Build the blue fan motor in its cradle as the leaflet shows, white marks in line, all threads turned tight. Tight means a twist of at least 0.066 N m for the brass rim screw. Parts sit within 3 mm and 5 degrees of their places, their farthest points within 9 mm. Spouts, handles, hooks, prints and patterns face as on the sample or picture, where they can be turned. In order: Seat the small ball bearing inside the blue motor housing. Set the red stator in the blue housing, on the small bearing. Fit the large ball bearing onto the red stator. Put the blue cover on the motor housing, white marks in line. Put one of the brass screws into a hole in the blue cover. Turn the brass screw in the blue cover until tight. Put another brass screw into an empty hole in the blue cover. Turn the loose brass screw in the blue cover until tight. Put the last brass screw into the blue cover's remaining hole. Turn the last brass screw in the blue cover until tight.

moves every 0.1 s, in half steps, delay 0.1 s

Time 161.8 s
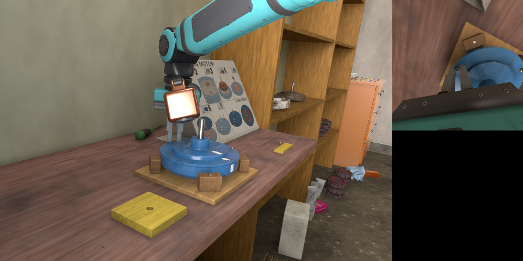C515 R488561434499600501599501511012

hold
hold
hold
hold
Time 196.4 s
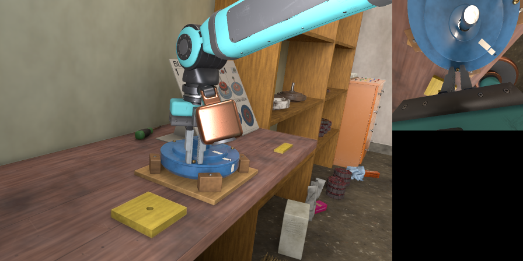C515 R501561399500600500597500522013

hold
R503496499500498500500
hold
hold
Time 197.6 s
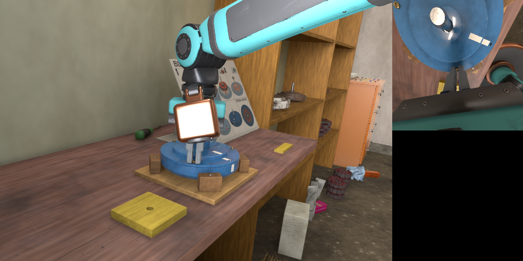C515 R501560399500600500599500488006

R502498499501646502500
R502498499501646502500
R502498499501646502500
R501498498502646501500
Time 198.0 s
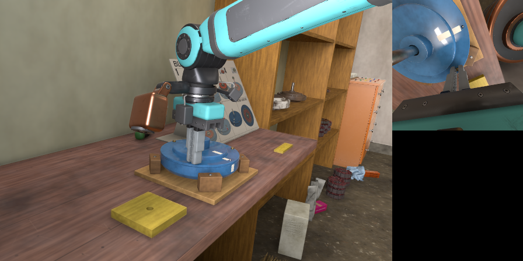C515 R501560399500600500555500417006

R501498498502646501500
R501498498500646500500
R500498498500646500500
R502498498500646500500
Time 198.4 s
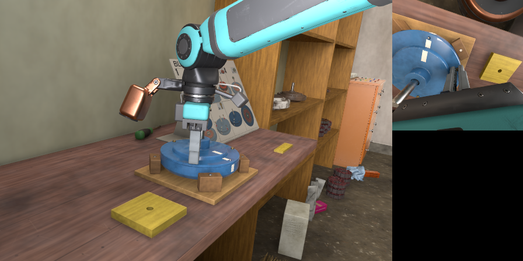C515 R501560399500600500481500402006

R501498498500646500500
R501498497500646500500
R502498499500646500500
R501498498500646500500
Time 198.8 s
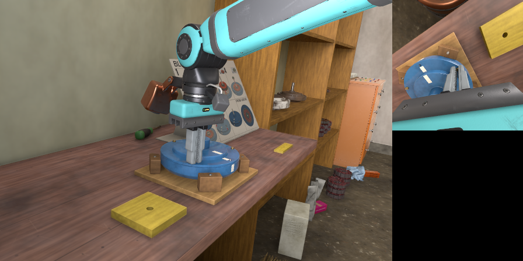C515 R501560399500600500417500444006

R501498498500646500500
R501498498500646500500
R500498498500646500500
R500498498500646500500
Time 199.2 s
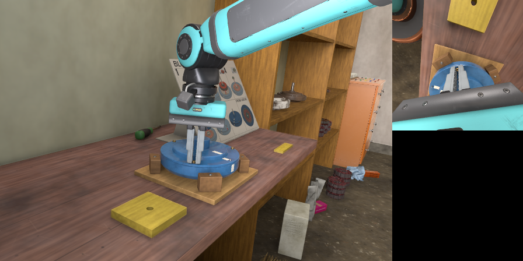C515 R501560399500600500400500508006

R501498498500646500500
R501498497500646500500
R500498497500646500500
R500498497500646500500
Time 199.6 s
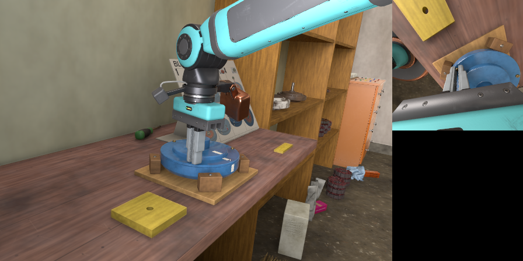C515 R501561399500600501443499582006

R501498498499646502500
R501498498499644502500
R500498498498634502500
R500498498498620500500
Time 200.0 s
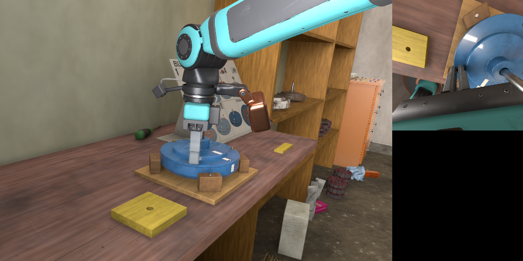C515 R501561399500600501516499599006

R499498498498584501500
R499498498500542500510
R499498498500484500506
R502498499500436500500
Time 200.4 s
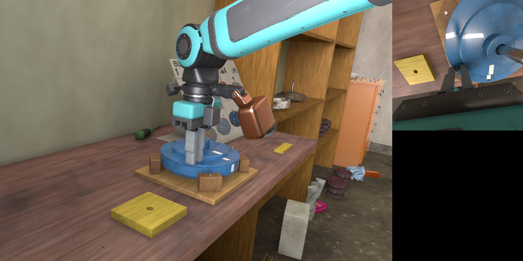C515 R501560399500600500556500583015

R502498499500392500500
R502498499500366500500
R501498497500352500500
R502498498500346500500
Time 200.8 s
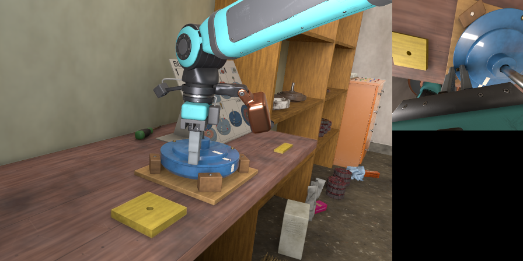C515 R501561399500600500506500600012

R502498498500344500500
R500498498500344500500
R501498498500344500500
R501498498502342501500
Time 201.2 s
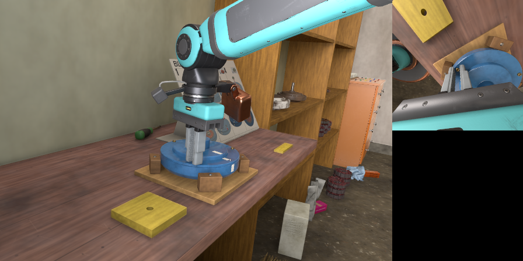C515 R501561399500600500438500579012

R502498499501342502500
R502496499501342502500
R501498498500344500500
R500498498500344500500
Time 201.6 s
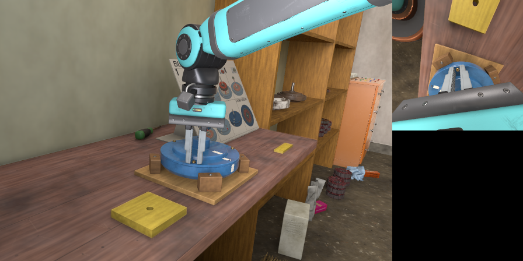C515 R501561399500600500400500496012

R500498498500344500500
R501498498500342500500
R503498499500342500500
R501498499500342500500
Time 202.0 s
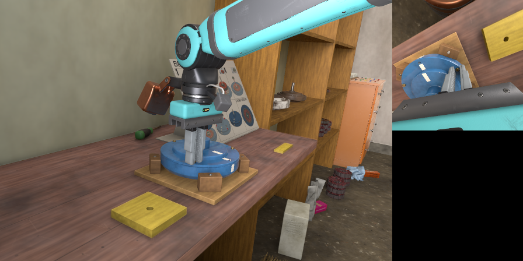C515 R501561399501600500436500423012

R502498499500344500500
R502498499498344501500
R502498500498344500500
R502498500498344500500
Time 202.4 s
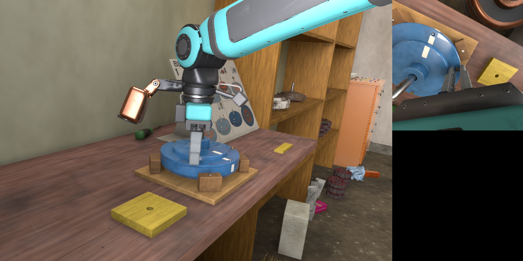C515 R501561399500600501504501400012

R500498498500342500500
R501498498500342500500
R500498497500342500500
R502498499500346500500
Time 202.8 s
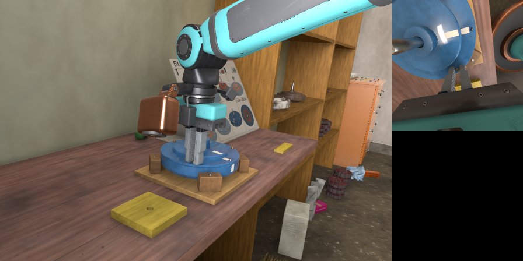C515 R501561399500600500583500445012

R500498500500356500500
R500498500499372498500
R500498498500410498500
R500498498500448498500
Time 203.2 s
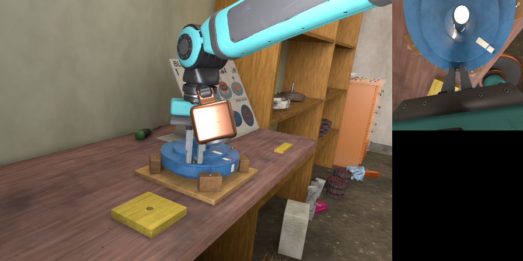C515 R501561399500600500599500517012

hold
hold
hold
hold
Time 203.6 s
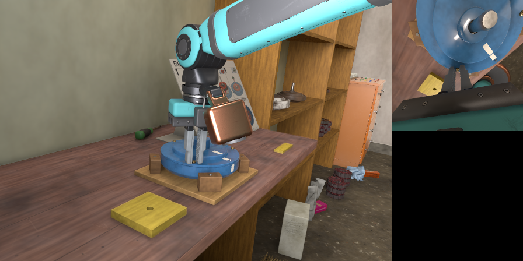C515 R501561399500600500595500532012

R501498498500536500487
R501498498500572500500
R501498498500612500500
R500498498500634502500
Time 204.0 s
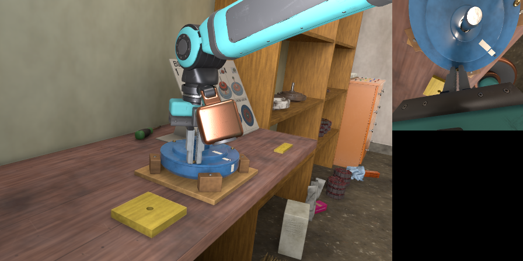C515 R501561399501600500599499512007

R502498498500648502500
R502498498500654502500
R501498497501656502500
R502498499501656502500
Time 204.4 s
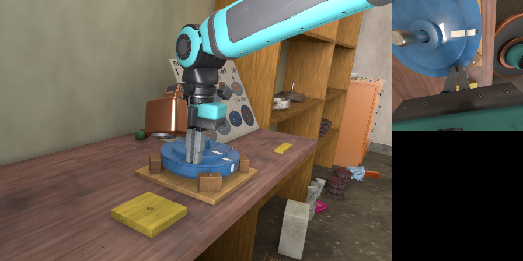C515 R501561399500600500579500439006

R501498499501658501500
R501498498500658500500
R501498498500658500500
R500498498500656500500
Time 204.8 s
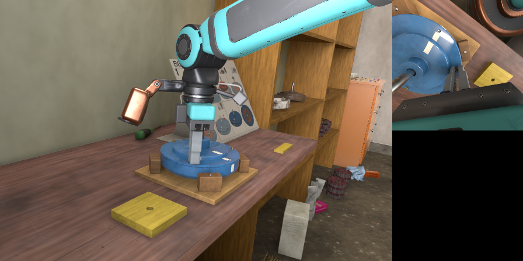C515 R501561399500600500518500402006

R502498498502656500500
R501498498502656500500
R502498499502658499500
R502498499500658500500
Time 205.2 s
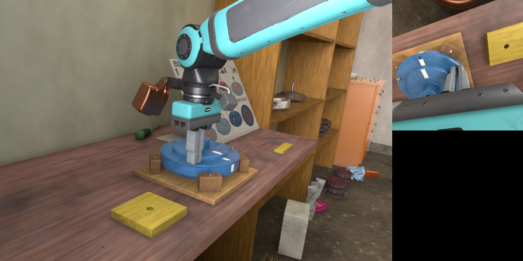C515 R501561399500600500431500428006

R501498498500658500500
R501498498500656500500
R501498498501656498500
R502498498500656498500
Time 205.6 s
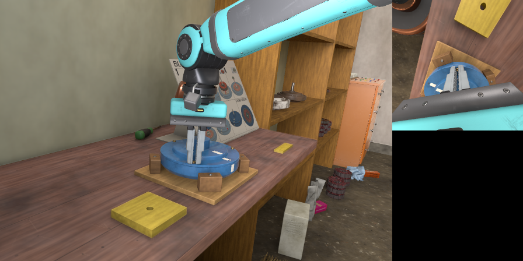C515 R501561399499600500400499493006

R502496498500656498500
R501496497500658500500
R502496499500658500500
R501496499500658500500
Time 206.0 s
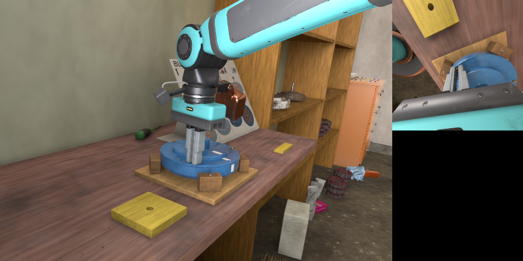C515 R501561399500600500435500576006

R501496498500656500500
R501496498498654499500
R500496498498646500500
R502496498498628500500
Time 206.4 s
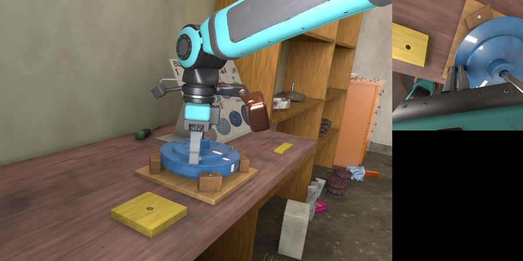C515 R501561399500600501503499600006

R502496498500590500500
R502496499500546500510
R502496499500488500506
R502498499500436500500
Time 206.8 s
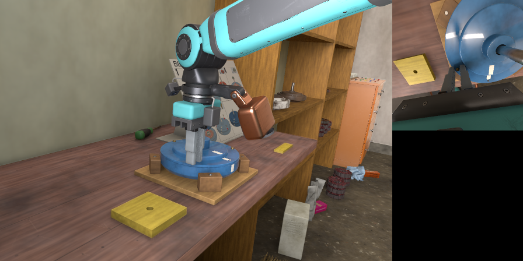C515 R501561399500600500556499583016

R502498499500392500500
R501498497500366500500
R501498497500352500500
R500498498500346500500
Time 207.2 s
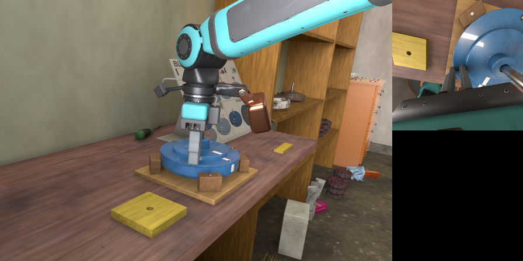C515 R501561399500600500516500599012

R500498498500344500500
R500498498500344500500
R501498498500344500500
R501498498502342501500
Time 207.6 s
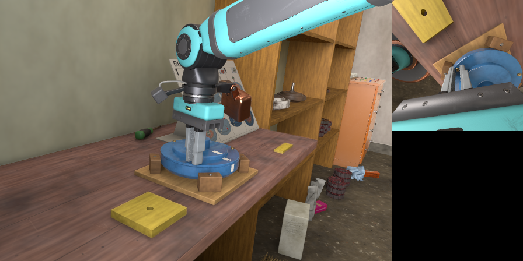C515 R501561399500600500430500572012

R502498499501342502500
R502498499501342502500
R502498499502344499500
R502498498502344500500
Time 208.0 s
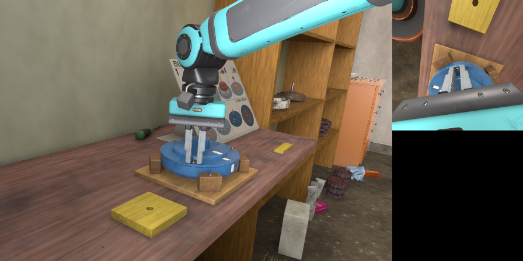C515 R501561399500600500400500496012

R500498498500344500500
R501498498500342500500
R501498498500342500500
R501498499500342500500
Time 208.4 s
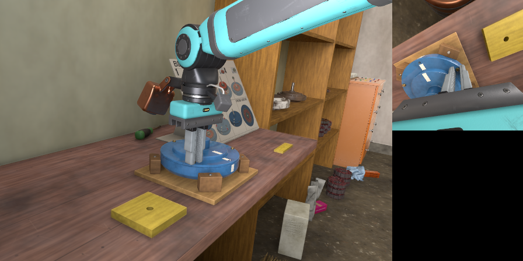C515 R501561399500600500436501423012

R502496499500344500500
R502498499498344501500
R502498500498344500500
R502498498498344500500
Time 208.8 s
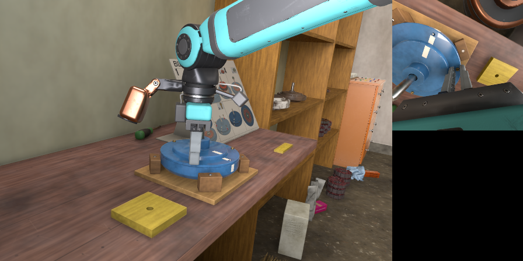C515 R501561399500600500514500401012

R500498498500342500500
R501498498500342500500
R501498498500342500500
R502498499500346500500
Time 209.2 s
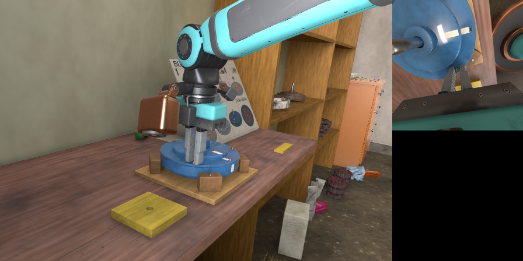C515 R501561399500600500583500445012

R500498500500356500500
R499498498499372498500
R500498498500410498500
R500498498500448498500
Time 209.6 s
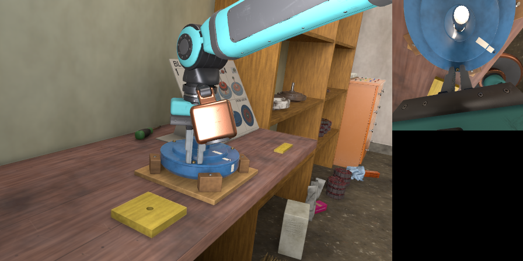C515 R501561399500600500599500517012

hold
hold
hold
hold
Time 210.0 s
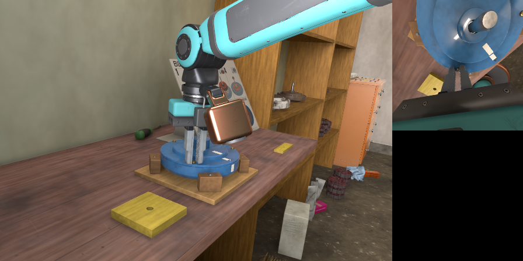C515 R501561399500600500595500531012

R503498499502536501487
R503498499502572501500
R501498498500612500500
R500498498500634500500
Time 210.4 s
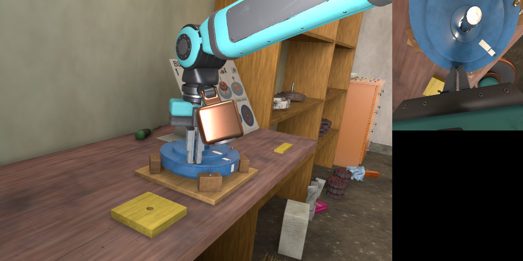C515 R501561399500600500599500512007

R502498498500648502500
R502498498500654502500
R501498497501656502500
R502496499501656502500
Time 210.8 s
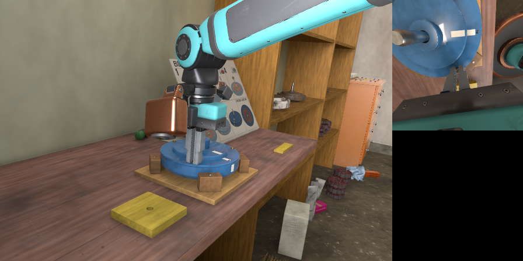C515 R501561399500600500579500439006

R501496499501656501500
R501496498502658501500
R501496498502658501500
R500496498500652500500
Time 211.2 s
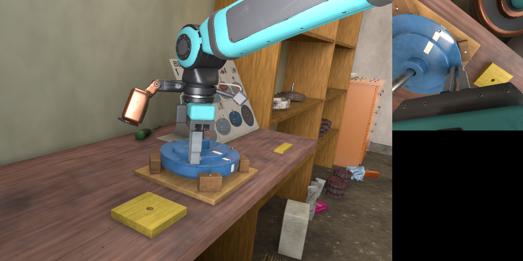C515 R501561399500600500508500400006

R500496498500626500500
R501498498500472500500
hold
hold
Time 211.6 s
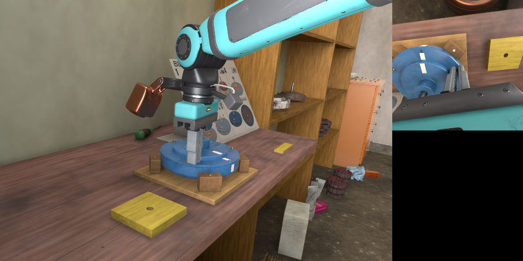C515 R501561399500600500459500409006

hold
hold
R502498498500508500500
R502498498500526500500
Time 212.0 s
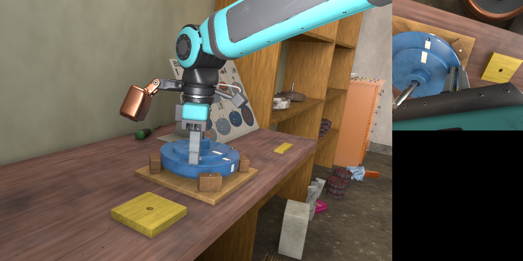C515 R501561399500600500488500401006

R500498498500530500500
R500498498500524500500
hold
hold
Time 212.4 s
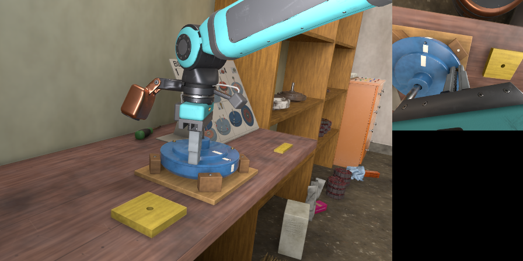C515 R501561399501600500476500403006

hold
hold
R501498498500502500510
R501498498500502500508
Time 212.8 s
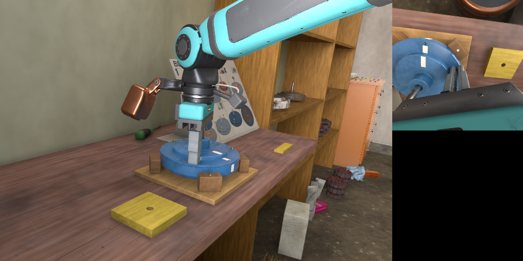C515 R501561399501600500474500403007

R502496499
R502496499
hold
hold
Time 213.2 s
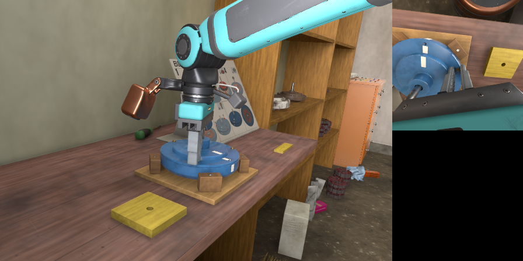C515 R501561399501600500474500404014

R499486498
R499474498502500501540
R501460502510504508540
R504448507521508515540
R510430514531512521524
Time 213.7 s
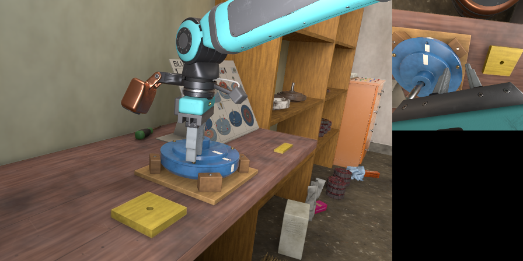C515 R501557399499600502473502404047

R518412520536514523500
R526398524534516523500
R531392528529514520500
R536392528519514515500
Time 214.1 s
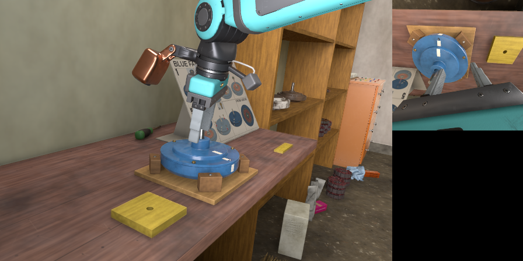C515 R503546402490598518466513407060

R538400525510514509500
R534424520503516508500
R526452514500516504500
R516476509499512503500
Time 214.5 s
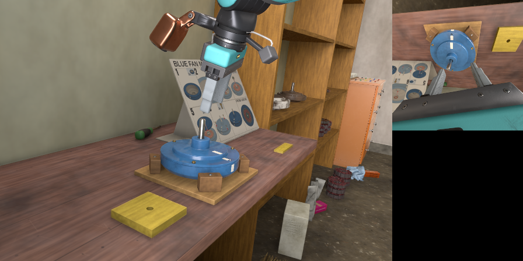C515 R508530406484595526457517412060

hold
hold
hold
hold
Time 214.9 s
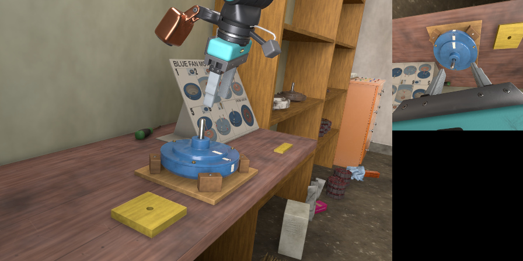C515 R510528407485595526453516413060

hold
hold
hold
hold
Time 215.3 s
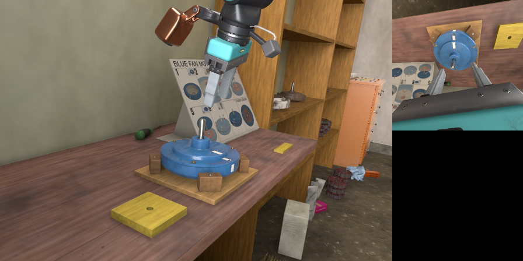C515 R510528407485595526453516413060

hold
hold
hold
hold
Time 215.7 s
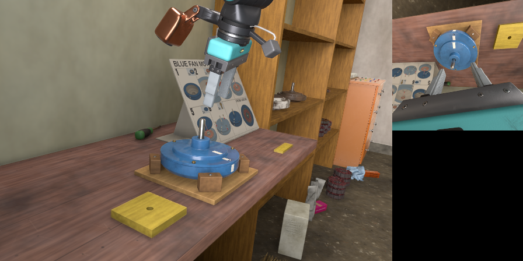C515 R510528407485595526453516413060

done
